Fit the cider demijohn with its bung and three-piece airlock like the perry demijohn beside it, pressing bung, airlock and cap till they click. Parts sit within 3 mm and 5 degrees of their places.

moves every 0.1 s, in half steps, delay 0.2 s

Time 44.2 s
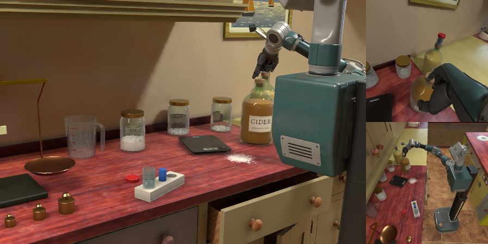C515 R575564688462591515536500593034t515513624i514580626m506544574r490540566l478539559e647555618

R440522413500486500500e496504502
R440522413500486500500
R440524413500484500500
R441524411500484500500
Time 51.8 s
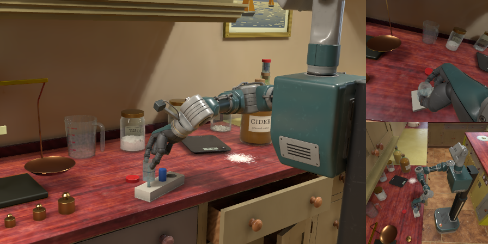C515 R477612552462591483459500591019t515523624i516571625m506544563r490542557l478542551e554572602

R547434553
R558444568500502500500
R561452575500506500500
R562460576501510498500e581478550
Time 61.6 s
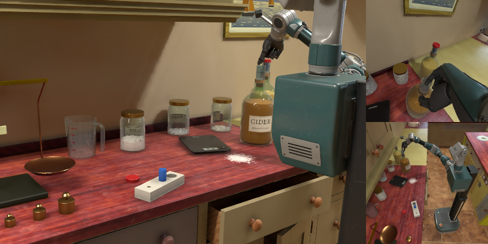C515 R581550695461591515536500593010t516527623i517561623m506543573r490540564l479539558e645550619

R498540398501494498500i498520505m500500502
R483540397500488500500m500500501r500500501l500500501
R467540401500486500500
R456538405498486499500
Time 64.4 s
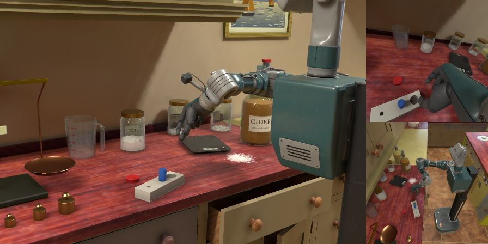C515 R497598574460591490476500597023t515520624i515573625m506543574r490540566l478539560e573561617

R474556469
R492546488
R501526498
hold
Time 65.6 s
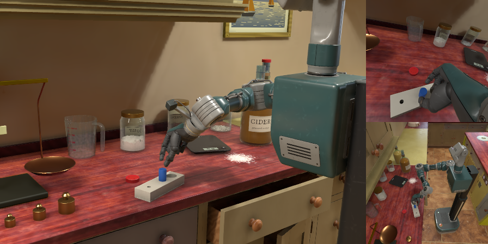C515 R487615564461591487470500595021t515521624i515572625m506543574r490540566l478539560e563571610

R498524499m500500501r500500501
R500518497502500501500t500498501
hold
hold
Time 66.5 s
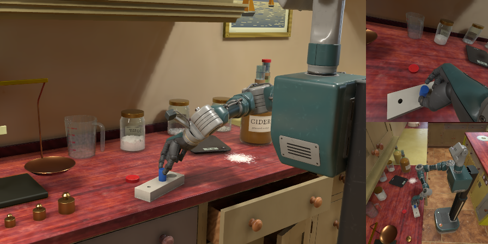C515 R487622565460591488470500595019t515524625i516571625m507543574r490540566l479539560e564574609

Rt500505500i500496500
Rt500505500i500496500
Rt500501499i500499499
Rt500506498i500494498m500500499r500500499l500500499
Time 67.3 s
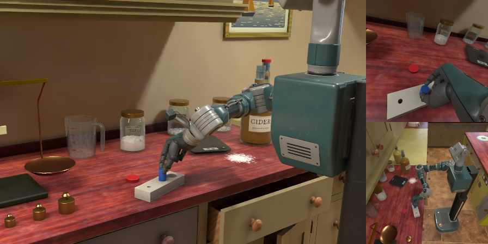C515 R487622565460591488470500595008t515532624i515566625m507544572r490540564l479539558e564574609

R500478497m500500497
R500482497m500500497r500500497l500500498
Rm500500497r499500497l500500498
hold
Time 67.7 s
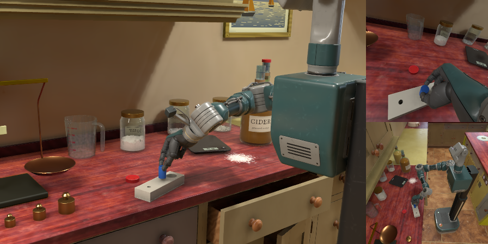C515 R487619564460591488470500595008t515532624i516565625m507544569r491540561l480539555e564573609

Rm500500497r500501497l500501498
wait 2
R503480497m500501498r499501499l500501499
R504458501e502476507
R518442519e524462524
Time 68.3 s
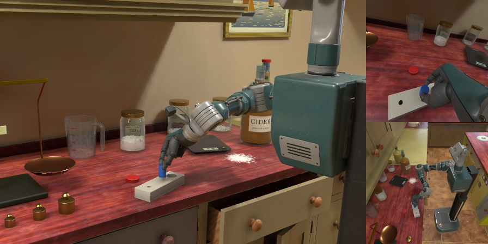C515 R487619565460591488470500595008t515532624i516565625m507544564r491541557l479540552e564572610

R536438542r500502499l500501500e548460536
R551440561e575462548
R559446573
R562450576501504498500
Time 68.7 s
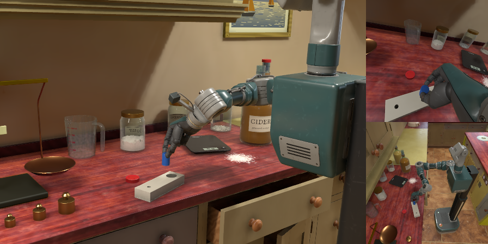C515 R490608569460591488470500595008t515532624i516565625m507545563r490542556l478541551e568566614

R562452576501510498500e592470533
R562454576500514500500
R562458576500514500500
R564460577501514498500
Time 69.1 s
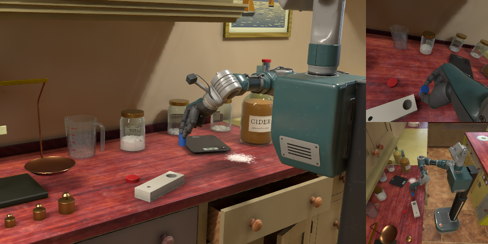C515 R503597585460591489473500596008t515532624i516565625m507545563r490543556l478542551e587559622

R565458578501514498500
R565458578501514498500
R564458577500516500500e598476497
R564458577500516500500
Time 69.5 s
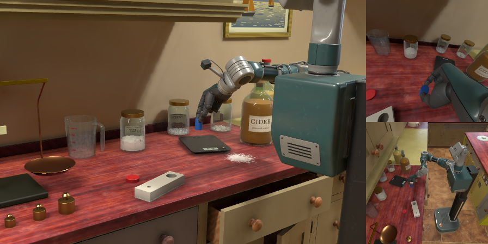C515 R517588602459591493483500599008t515532624i516565625m507545563r490543556l478542551e607556626

R564458577501514498500
R564458577501514498500
R564458577501514498500
R564458577500516500500
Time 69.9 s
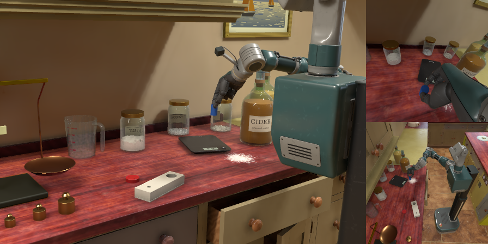C515 R531580619459591497494500600008t515532624i516565625m507545563r490543556l478542551e627552624

R564458577500516500500e563494479
R563458574501514498500e556490478
R563456574501514498500
R564458577500514500500
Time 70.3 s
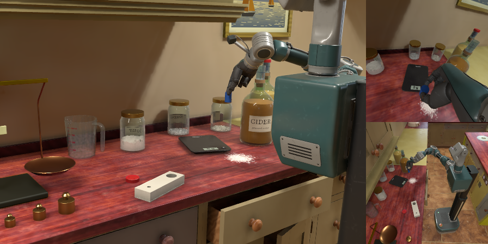C515 R544571636459591502505501600008t515532624i516565625m507545563r490543556l478542551e640551620

R564458577500514500500
R564458577500516500500
R563458574501516498500
R563456574503514500500
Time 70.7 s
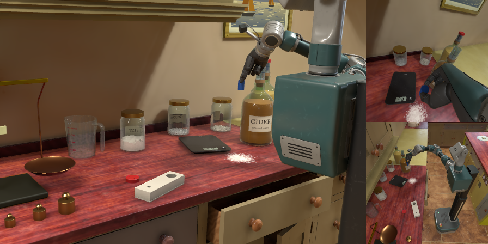C515 R558562654459591505515501599008t515532624i516565625m507545563r490543556l478542551e649550617

R563456574502514501500
R562456576500516500500
R562458576500516500500
R559460573501512498500e493486502
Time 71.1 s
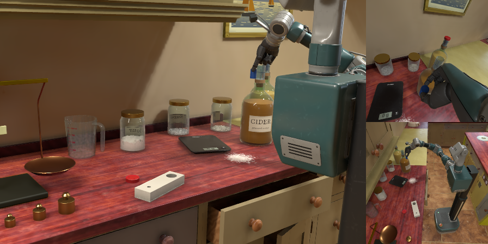C515 R572553671460591510525500597008t515532624i516565625m507545563r490543556l478542551e651550615

R557462569503510500500e493484502
R549466557
R539474544500504500500
R521484522t502511497
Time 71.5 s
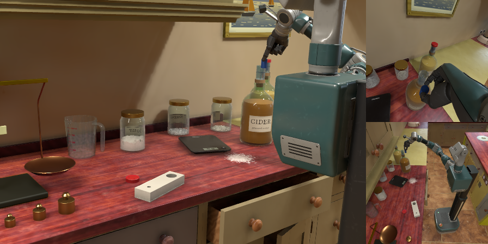C515 R585545687461591514534500594008t515532624i516565625m507545563r490543556l478542551e649547616

R506494505
hold
hold
R485500516
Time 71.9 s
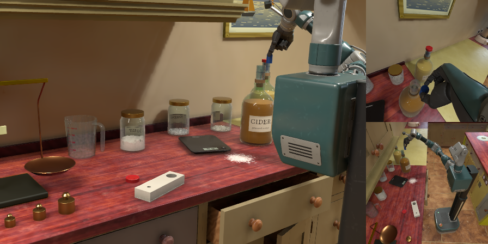C515 R590542694462591514536501593008t516532624i516565625m507545563r490543556l478542551e648546617

R471502536
R464506541
R471506533
R485508519
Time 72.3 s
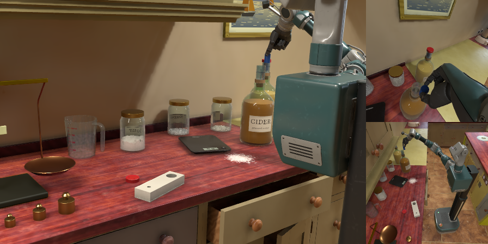C515 R587542698461591514536500593008t516532624i516565625m507545563r490543556l478542551e644545618

R496512505502500501500
R501518498
R501520496
R498524496
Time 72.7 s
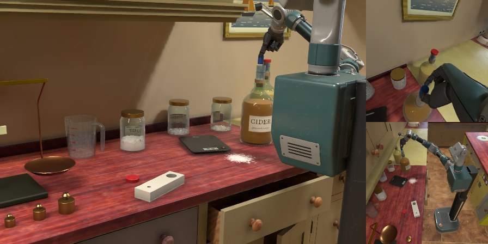C515 R583544704462591514536500593008t516532624i516565625m507545563r490543556l478542551e639545620

R498524496
R500522497
R501516496
R501508496
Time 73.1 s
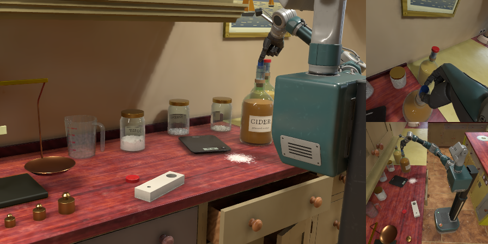C515 R583549704462591515536500593008t516532624i516565625m507545563r490543556l478542551e641547620

R501502496
hold
hold
Rt500506499i500494499
Rt500501500i500499500
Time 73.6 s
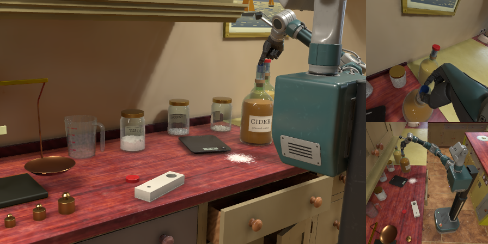C515 R583552704461591515536500593008t516532624i516565625m507545563r490543556l478542551e642548619

Rt500499500i500501500
Rt500498500i500502500
Rt500498500i500502500
Rt500497500i500503500
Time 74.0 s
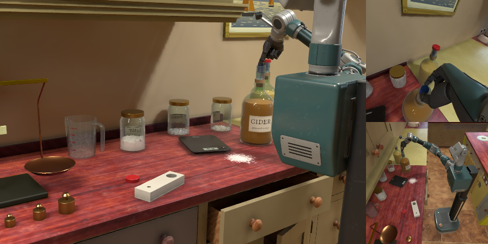C515 R583552704461591515536500593010t515530624i515566625m507545563r490543556l478542551e642548619

Rt500494500i500504500m500499504r500498504l501498502
Rt500494500i500503500m500498507r500499503l501498503
Rm500498507r500498507l501498506
Rm499500506
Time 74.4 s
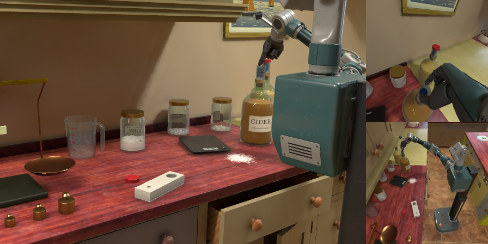C515 R583552704461591515536500593015t515527624i515570625m507544564r490543557l478541551e642548619

Rt500499500m499501505r500500504l500499503
Rr500500502l500500502
Rr500500502l500500502
hold
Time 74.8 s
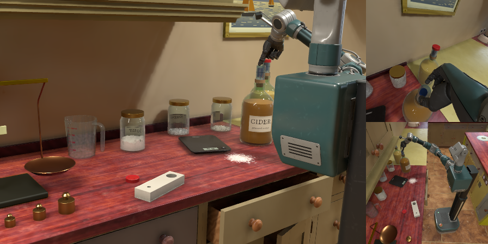C515 R583552704461591515536500593020t515523624i515572625m506543572r490541563l479539557e642548619

hold
R498488496t500494500i500505500r500499501
R499478492t500488500i500511500
R503476471
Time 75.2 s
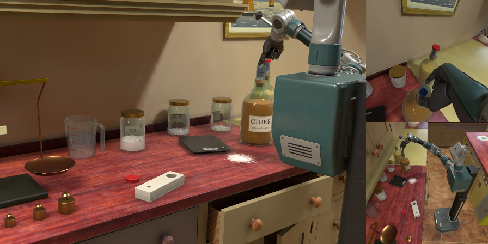C515 R583552704461591515536500593021t515522624i515572625m506543574r490541565l479539559e642548619

R507480447
R513492418e553506476
R515504399
R510516389500496500500
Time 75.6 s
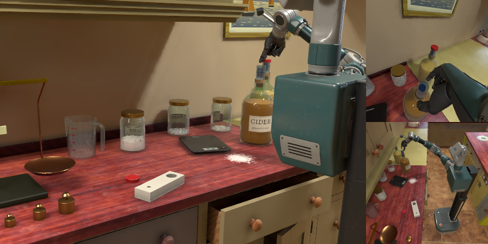C515 R584548697461591515536500593037t515511624i515582625m506544574r490540566l479539559e644548619

R501520390500492500500
R482528395500490500500
R467532401500488500500
R449538407498488499500
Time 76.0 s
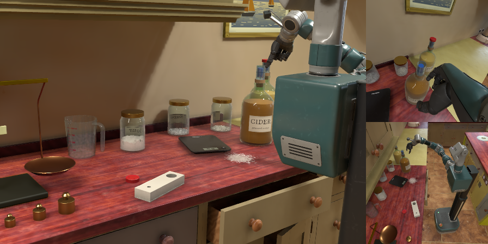C515 R585552674461591514533499594038t515510624i515583625m506544574r490540566l479539559e657550612

R438538414498488499500
R429540422499488502500
R425540427499488502500
R420542433499490502500e468494520
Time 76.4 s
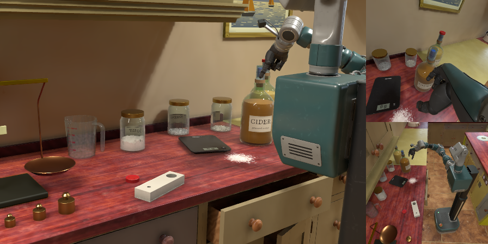C515 R574560656460591511525499597038t515510624i515583625m506544574r490540566l479539559e660552610

R418542436500490500500
R415540439500488500500
R414542441500488500500
R414542441500490503500
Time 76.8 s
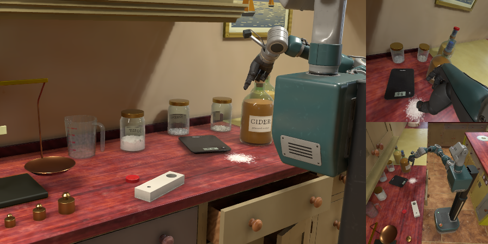C515 R555570641459591507516500599038t515510624i515583625m506544574r490540566l479539559e648551617

R414542441500490503500
R414540441500488500500e421502524
R414540441500488500500
R414540441499490502500
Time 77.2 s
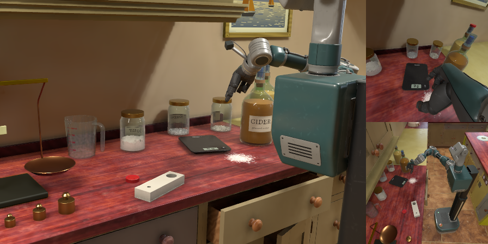C515 R539578630458590504510500600038t515510624i515583625m506544574r490540566l479539559e636552622

R414542441499490502500
R414542441502490501500
R415542439502490501500e409516501
R415542439499490502500e411514495
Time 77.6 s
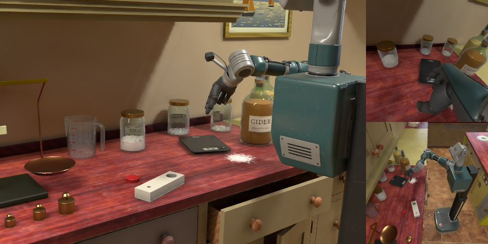C515 R521587619457590501502500600038t515510624i515583625m506544574r490540566l479539559e617554626

R414540441499488502500
R416540442499488502500
R416540442500490503500
R417542441502490501500e418524475
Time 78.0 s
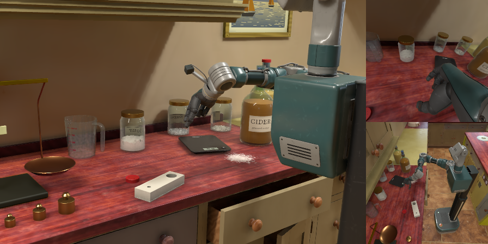C515 R502596607457590497494500600038t515510624i515583625m506544574r490540566l479539559e597558625

R415544439500490500500e417520469
R417544441500490500500e421524464
R418548442500490500500e428530462
R419548445500488503500e431530457
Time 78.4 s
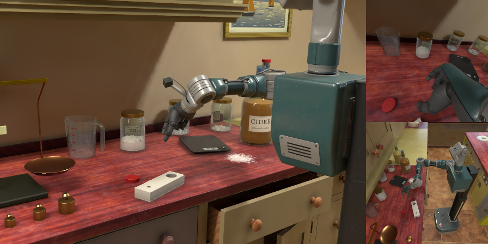C515 R484605595457590494487500599038t515510624i515583625m506544574r490540566l479539559e578563619

R423554446500490503500e434526454
R434562452500492503500
R448566463500494500500
R471560479
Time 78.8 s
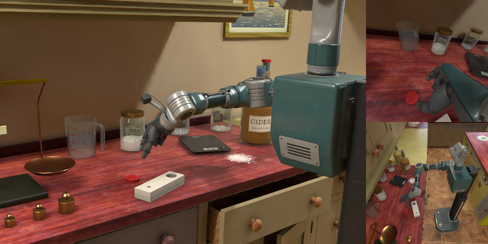C515 R466618583457590491478500598038t515510624i515583625m506544574r490540566l479539559e560570607

R491548492
R501526498
hold
hold
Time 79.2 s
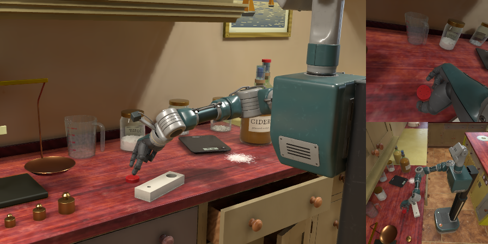C515 R462628580458590490477500597038t515510624i515583625m506544574r490540566l479539559e557576604

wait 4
R500498500
hold
R501500498
hold
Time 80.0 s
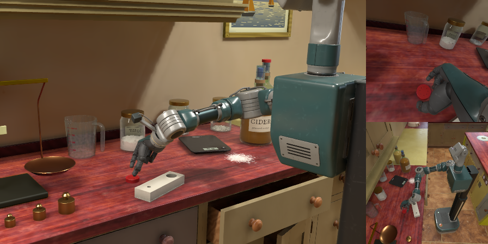C515 R462628581458590490477500597038t515510624i515583625m506544574r490540566l479539559e557576604

R501502498t500502500i500499500
R499512502t500501500
R498524506t500501500
R498532506e503514497
R499532502e503512497
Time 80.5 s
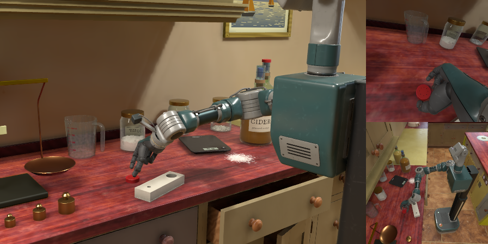C515 R462630581458590490477500597036t515512624i515582625m506544574r490540566l479539559e557577604

R498526499e497508495
R500518497
R500508497502500501500
hold
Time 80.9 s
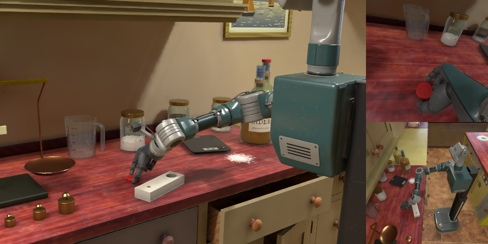C515 R462636582458590490477500597036t515512624i515582625m506544574r490540566l479539559e558579603

R500504497
hold
Rt499503500i499497500
R500502497t500505500i500495500
R500498497i500495500
Ri500495500
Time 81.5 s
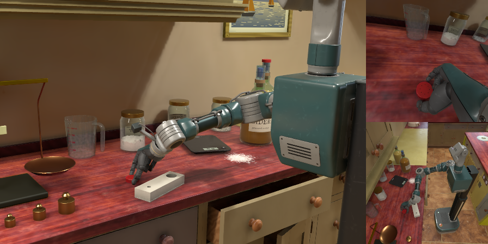C515 R462636582457590490477500597035t515512624i515580625m506544574r490540566l479539559e558580603

Rt499504500i500495500
Rt499504500i500495500
R503496497i500495500
R503488497i500497500
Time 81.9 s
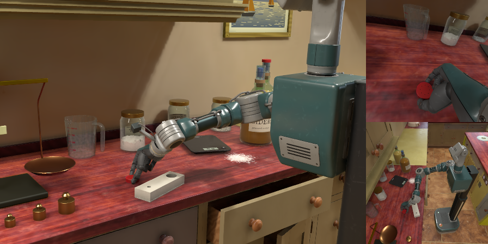C515 R462636582457590490477500597028t516516624i515575625m506543574r490540566l479539559e558580603

R501478498t501508499i501492499m500500498r500501498l500500499
R500482497t501514498i501486497m501500497r500500497l501500497
Rm501500497r500500497
Rt501516497i501484496m500500497r500500497l501501497
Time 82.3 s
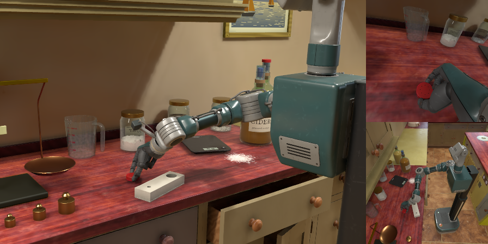C515 R462633582457590490477500597026t515518624i515574626m506543573r490540565l478539559e558579603

Ri502485497m500500497r500500497l501501498
R501496498m500500497r500500497l500500498
R501480498m500500497r500500497l500500498
R504460501
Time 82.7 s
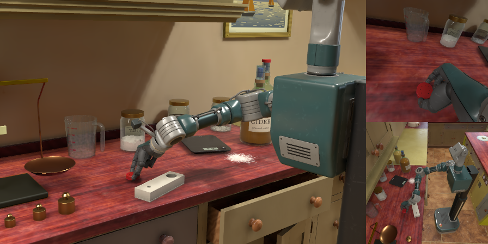C515 R462633582457590490477500597025t515518624i515573625m506544568r490540561l479540555e558578603

R521444515m500500497r500501497l500501498e517466524
R540438533
R558438549
R569442558m500501498r499501499l500501499
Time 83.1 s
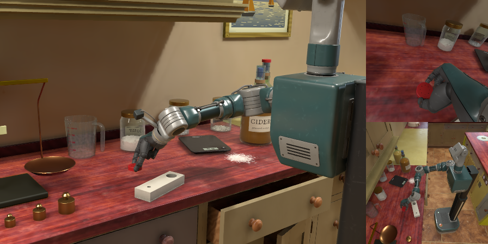C515 R464624585457590490477500597025t515519624i515573625m506544565r490541558l479540553e559575606

R573448562500504500500e581470550
R573450562500508500500e578466543
R575454560500510500500m500501499r500501499e581470537
R575454560501510498500e579472530
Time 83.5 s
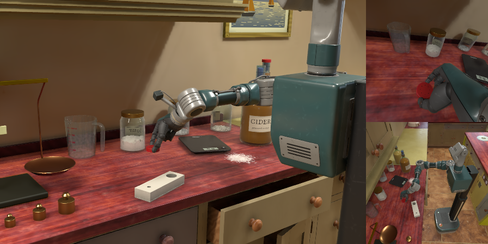C515 R479613597457590491479500598025t515519624i515573625m506545563r490542557l478541552e574568616

R576456562501512498500e584478527
R576456562501512498500e583478521
R578458563500512500500e587476516
R575454563500512500500
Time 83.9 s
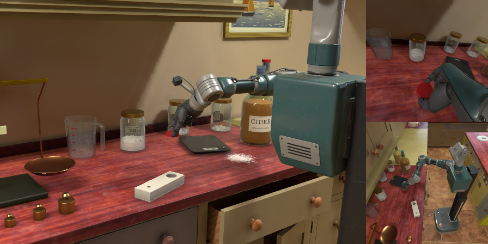C515 R495603611456590495487500599026t515519624i515573625m506545562r490542556l478542551e591562623

R576456562498512499500
R575456563501512498500
R576456562501512498500
R576456562501512498500e583480493
